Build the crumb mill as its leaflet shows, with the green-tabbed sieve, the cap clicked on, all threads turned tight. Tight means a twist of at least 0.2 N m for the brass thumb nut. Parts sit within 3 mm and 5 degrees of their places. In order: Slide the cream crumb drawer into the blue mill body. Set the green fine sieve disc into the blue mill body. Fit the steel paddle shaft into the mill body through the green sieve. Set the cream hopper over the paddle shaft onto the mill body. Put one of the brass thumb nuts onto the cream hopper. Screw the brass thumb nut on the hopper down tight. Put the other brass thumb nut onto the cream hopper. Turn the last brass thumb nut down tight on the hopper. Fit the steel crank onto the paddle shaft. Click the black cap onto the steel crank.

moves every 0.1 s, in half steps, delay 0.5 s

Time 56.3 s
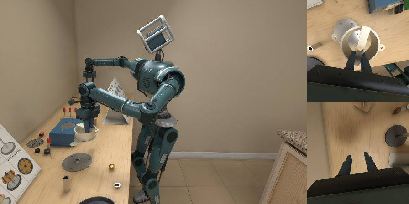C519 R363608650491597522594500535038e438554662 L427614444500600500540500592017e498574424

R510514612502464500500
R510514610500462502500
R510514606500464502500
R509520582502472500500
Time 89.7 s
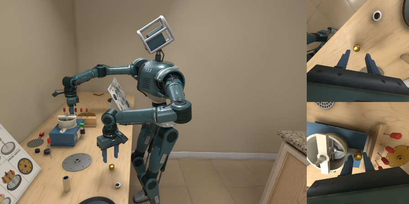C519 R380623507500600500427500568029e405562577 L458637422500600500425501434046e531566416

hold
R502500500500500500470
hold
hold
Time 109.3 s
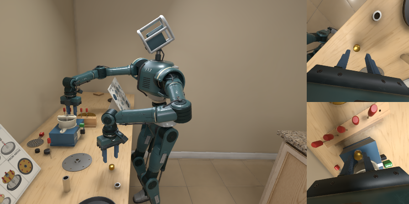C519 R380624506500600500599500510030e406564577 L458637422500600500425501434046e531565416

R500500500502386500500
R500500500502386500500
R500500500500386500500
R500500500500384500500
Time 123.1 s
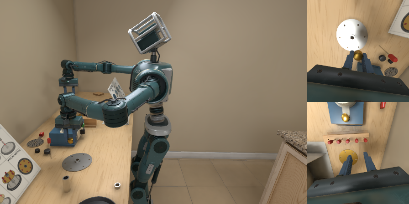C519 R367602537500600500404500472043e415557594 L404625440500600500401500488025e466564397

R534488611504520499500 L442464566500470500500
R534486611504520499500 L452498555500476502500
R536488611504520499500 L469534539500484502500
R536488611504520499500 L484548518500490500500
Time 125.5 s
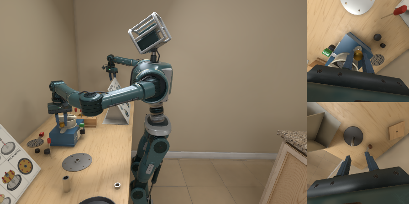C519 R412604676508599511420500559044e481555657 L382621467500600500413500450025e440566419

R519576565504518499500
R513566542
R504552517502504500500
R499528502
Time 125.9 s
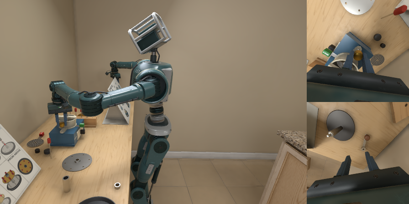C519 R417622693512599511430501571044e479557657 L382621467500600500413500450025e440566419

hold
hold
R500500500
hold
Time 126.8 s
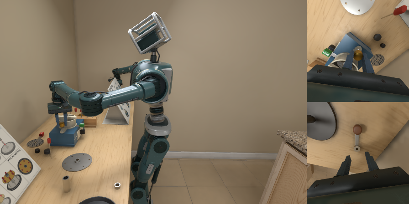C519 R421637703514598511436500577044e472562656 L382621467500600500413500450025e440566419

L500514500
L500508500
hold
hold
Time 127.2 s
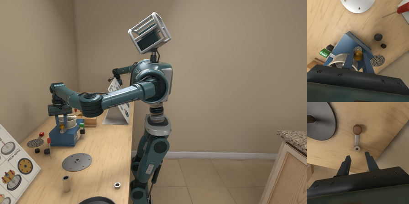C519 R421637703514598511436500577044e472562656 L382625467499600500414499449025e440568419

L500506500502510500500
L500510500502526500500
L500508500500548500500
L500504500500570500500
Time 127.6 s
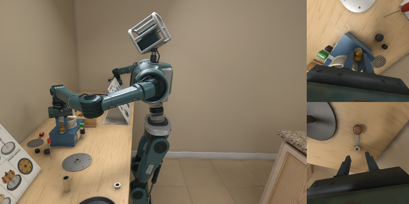C519 R420637703514598511436500577044e472562656 L382627467499600500414499449025e440568419

L498500500500590500500
L498498500500604500500
L498496500500610500500
L498496500500612500500
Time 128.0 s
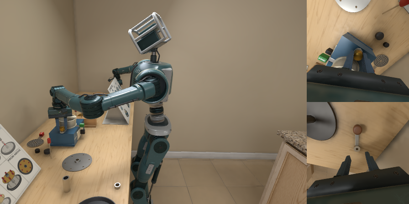C519 R421637703514598511436500577044e472562656 L382627467500600500406500466025e440569419

L496496501500612502500
L496496501500612502500
L494498501500612502500e496484501
L494498501500614502500
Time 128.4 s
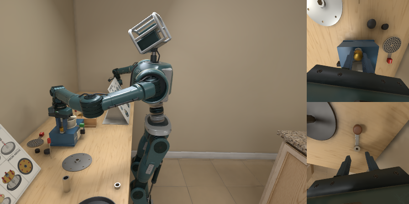C519 R421637703514598511436500577044e472562656 L382627467500600501407500537025e440568419

L497498503499616504500
L497498503501616504500
L497498503500614502500
L497498503500616502500
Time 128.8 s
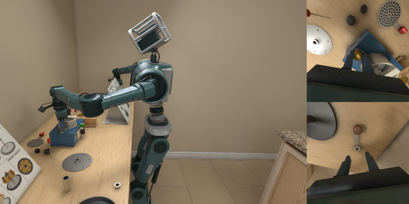C519 R420637703514598511436500577044e472562656 L382627466502600501472500596025e440566419

L497498505500614502500
L497498505502614501500
L497498505502612501500
L497498505502612501500
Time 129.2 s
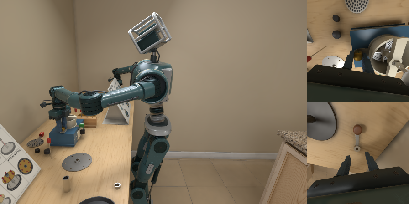C519 R421637703514598511436500577044e472562656 L382627466502600500544500590025e439565419

L497498505502614501500
L497498505502614501500
L497498505502612500500
L497498505502604500510e498488500
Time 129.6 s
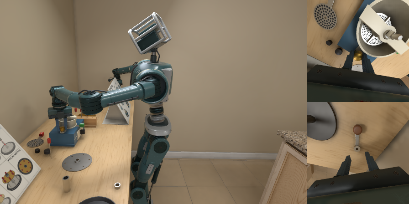C519 R421637703514598511436500577044e472562656 L382628466501600499596500529025e439564419

L499498504502568500505
hold
L501500504502504500500
L501498504
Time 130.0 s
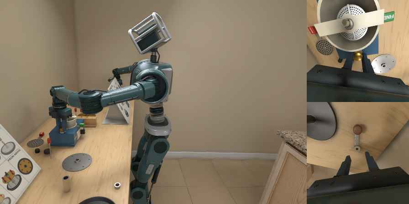C519 R421637703514598511436500577044e472562656 L382628466500600499581499441025e439564419

L502486501
L502476501500492500500
L501480504500454500500
L500492502500412500500
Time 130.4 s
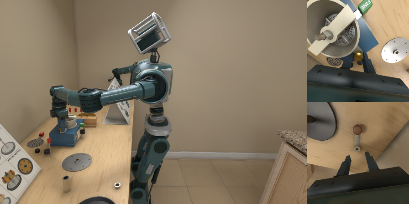C519 R420637703514598511436500577044e472562656 L382627467500600499567500426030e439563419

L500500500500392500500
L500500500500388500500
L500500500500388500500
L500500500500388500500
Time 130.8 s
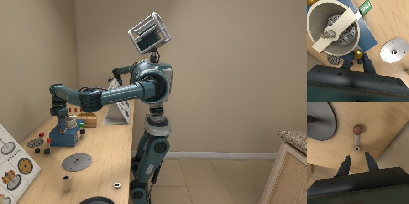C519 R421637703514598511436500577044e472562656 L382624467500600500577500436030e439561419

L500500500500388500500
L500500498500388500500
L500500500500388500500
L500500500500388500500
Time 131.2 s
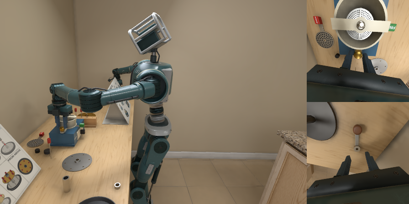C519 R421637703514598511436500577044e472562656 L382624467500600500599500511030e439562419

L500500500500388500500
L500500500500386500500
L500500502500388500500
L500500500500388500500
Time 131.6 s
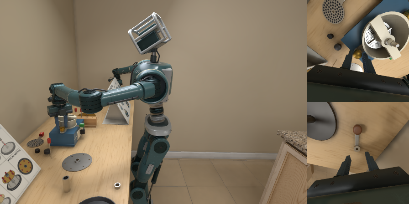C519 R421637703514598511436500577044e472562656 L382624467500600500559500581030e439563419

L500500500500388500500e500498500
L499500502500388500500
L500500500500388500500
L500500502500388500500
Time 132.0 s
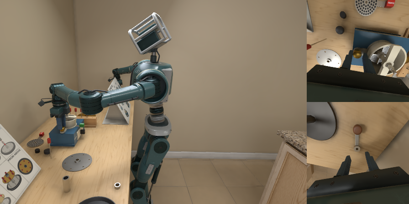C519 R420637703514598511436500577044e472562656 L382624467500600500481500598030e439565419

L500500502500386500500
L500500500502388500500
L500500500502388500500
L500502498500394500500
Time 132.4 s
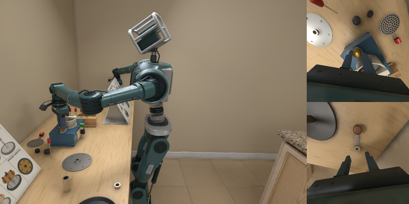C519 R420637703514598511436500577044e472562656 L382624467500600500415500553030e440565419

L500514500500432500500
L500524500
L500518500
L500506500500500500500
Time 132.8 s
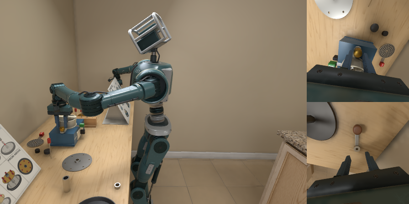C519 R421637703514598511436500577044e472562656 L382624467500600501404500473030e440566419

L500500500
hold
L500500500500500500470
hold
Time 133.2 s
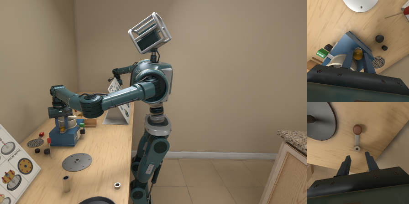C519 R420637703514598511436500577044e472562656 L382627467499600501416500445030e440568419

hold
hold
L500500500500508500500
L500500500500546500500
L500500500500588500500
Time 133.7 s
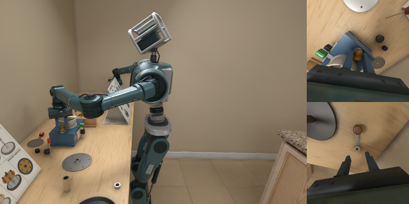C519 R420637703514598511436500577044e472562656 L382627467499600500416500445025e440568419

L500500500500608500500
L498500500500612500500e498490500
L498500500500612500500
L498500499500612500500
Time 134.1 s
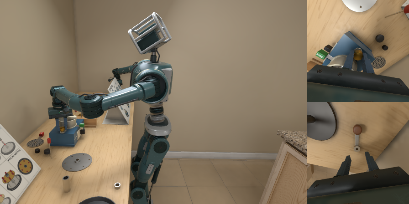C519 R421637703514598511436500577044e472562656 L382627467500600501410500457025e440568419

L496500499500612500500
L496500499500612500500
L494500501500612502500
L494500501499614502500
